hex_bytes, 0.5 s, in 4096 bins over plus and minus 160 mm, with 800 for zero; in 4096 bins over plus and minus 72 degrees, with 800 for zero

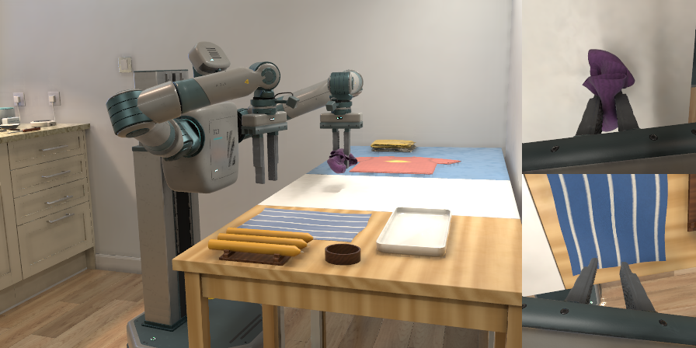R 5 272 1449, 0 100 0, -64 0 -77, 40. L 250 307 1811, 0 100 0, -93 0 36, 19. Base. Camera 1183, -1 18 98, 100 3 0

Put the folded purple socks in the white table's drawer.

7FF802800800800800AF880A7FC803800800800EC77587F0800
